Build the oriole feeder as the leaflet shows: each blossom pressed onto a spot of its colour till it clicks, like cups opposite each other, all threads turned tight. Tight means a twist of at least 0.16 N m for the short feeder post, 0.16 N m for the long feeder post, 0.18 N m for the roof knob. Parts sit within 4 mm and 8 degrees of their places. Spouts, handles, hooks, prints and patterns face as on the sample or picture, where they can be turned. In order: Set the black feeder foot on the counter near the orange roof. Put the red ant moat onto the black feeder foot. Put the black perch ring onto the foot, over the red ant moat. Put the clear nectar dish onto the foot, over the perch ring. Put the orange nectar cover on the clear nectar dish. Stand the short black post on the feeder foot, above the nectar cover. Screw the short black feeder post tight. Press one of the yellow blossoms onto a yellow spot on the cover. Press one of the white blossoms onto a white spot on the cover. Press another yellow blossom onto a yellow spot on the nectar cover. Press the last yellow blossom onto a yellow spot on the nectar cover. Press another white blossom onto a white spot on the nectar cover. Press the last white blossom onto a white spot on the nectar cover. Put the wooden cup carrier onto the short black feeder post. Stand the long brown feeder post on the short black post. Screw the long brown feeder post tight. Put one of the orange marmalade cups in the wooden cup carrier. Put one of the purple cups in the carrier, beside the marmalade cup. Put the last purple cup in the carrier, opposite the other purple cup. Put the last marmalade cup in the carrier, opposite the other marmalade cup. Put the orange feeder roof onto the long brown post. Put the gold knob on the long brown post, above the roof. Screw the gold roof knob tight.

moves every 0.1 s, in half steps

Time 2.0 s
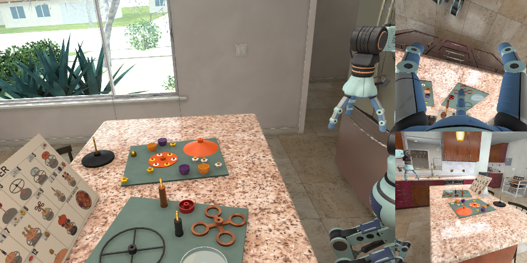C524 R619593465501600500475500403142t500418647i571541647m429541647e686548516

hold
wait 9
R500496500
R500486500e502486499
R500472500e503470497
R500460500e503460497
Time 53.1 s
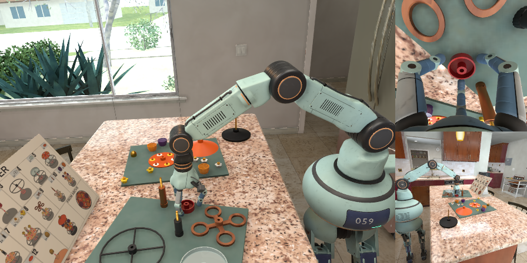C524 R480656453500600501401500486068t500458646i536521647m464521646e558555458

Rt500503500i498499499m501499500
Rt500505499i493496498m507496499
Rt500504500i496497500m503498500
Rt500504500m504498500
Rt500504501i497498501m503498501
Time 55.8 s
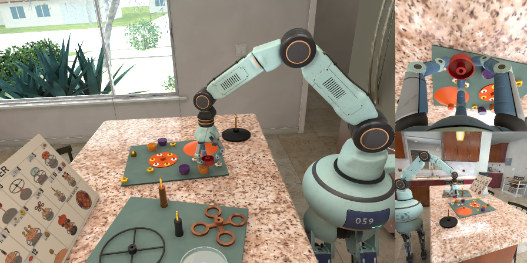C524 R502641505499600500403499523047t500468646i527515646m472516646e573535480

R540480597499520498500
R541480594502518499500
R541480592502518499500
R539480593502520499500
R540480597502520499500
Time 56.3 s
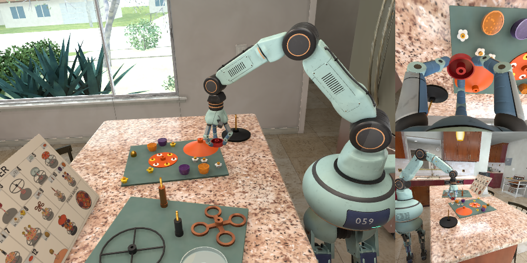C524 R513635531500600500409500541047t500468646i527515646m472516646e579532492

R540480597500520500500
R541480594500520500500
R539480595502518499500
R539480595501518498500
R539480595500520500500
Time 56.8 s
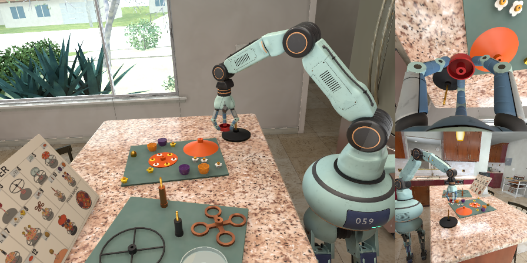C524 R524630557500600500417500556047t500468646i527515646m472516646e584533504

R542480596500520500500
R542480596502518499500
R540480597502518499500
R539482595502520499500
R539482595502520499500
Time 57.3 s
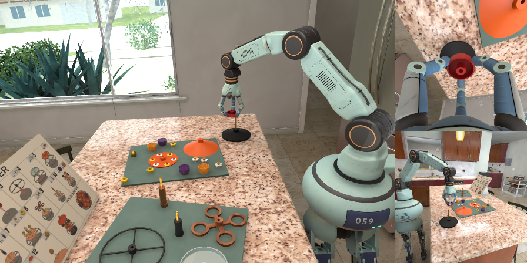C524 R535624583500600500429500571047t500468646i527515646m472516646e588538518

R538482589500518500500
R536482581500516500500
R528488561502512499500
R517492539502508499500
R507494519
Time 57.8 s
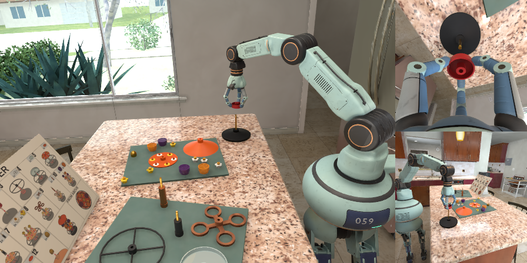C524 R542621600500600500438500578047t500468646i527515646m472516646e591545529

R502498506500502500500
hold
hold
R500500500
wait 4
R497500488
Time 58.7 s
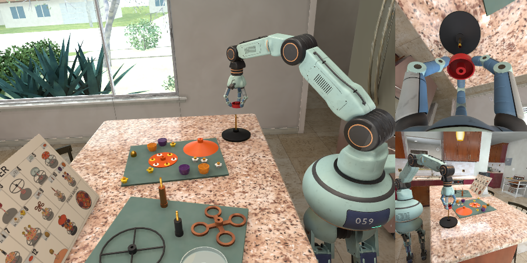C524 R542621600500600500438500579047t500468646i527515646m472516646e591546530

R491502476
R489510468502500499500
R491520467
R494530479
R498536492
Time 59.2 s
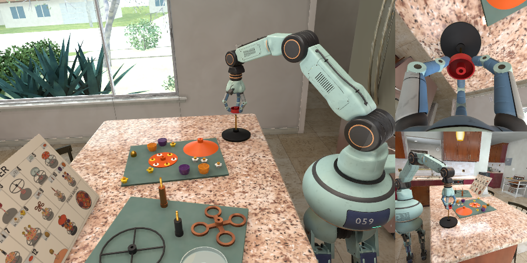C524 R540626593500600501438499579047t500468646i527515646m472516646e590542525

R499528498
R500518500
R500512500
R500510500
R500506500
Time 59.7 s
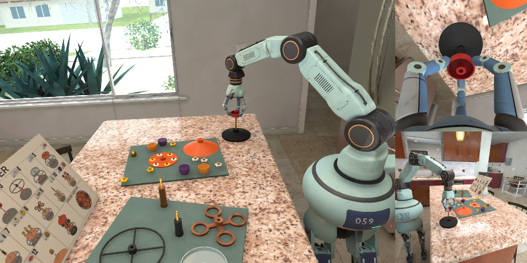C524 R540630593500600501438499579047t500468646i527515646m472516646e589543526

hold
hold
R500516500
R500534500
R500548500
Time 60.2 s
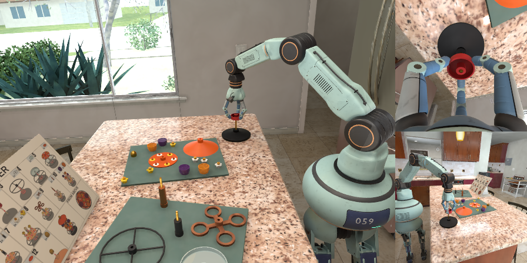C524 R540635593500600501438499579047t500468646i527515646m472516646e589545527

R500554500
R500558500
R500554500
R500542500
R500528500
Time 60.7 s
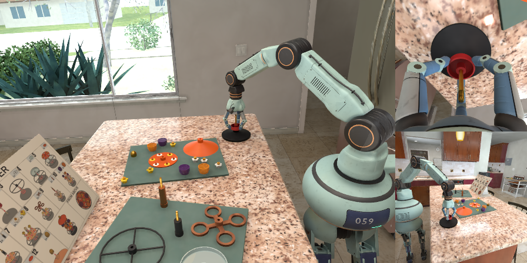C524 R540649594500600501438500579047t500468646i527515646m472516646e587549530

R500514500
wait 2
Rt500511496i485492494m514492495
Rt500504499i495497499m505497499
R500500500t500499500i501500500m499500500
Rt500497500i503501500m497502500
Rt500495500i504502500m496502500
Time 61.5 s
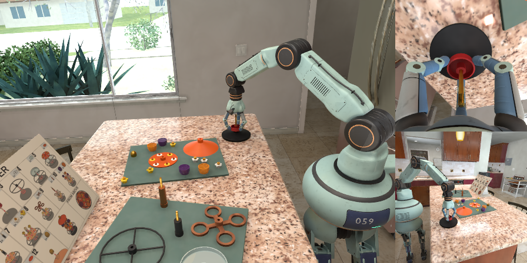C524 R540649594500600501438499579051t500466646i529516646m470517646e586550530

R500500500m497502500
R500496500i503502500
R500490500t500498500i503502500m498501500
R500482500
R500472500t500499501
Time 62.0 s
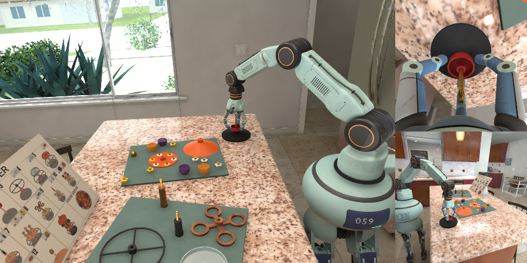C524 R540648593500600501438499579061t500462646i533519646m467519646e587549529

R500444500t500499501m499501501
R499416498
R497400490
R492398477
R484416452499498502500
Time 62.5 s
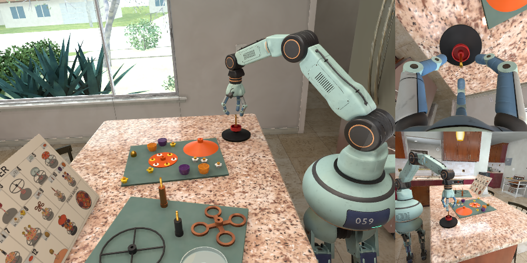C524 R539626591500600501438499579063t500461647i534519646m466520647e590541524

R475438428498498507500
R469466411496498507500
R466490402496498507500
R465502400498498507500
R465506398498496507500
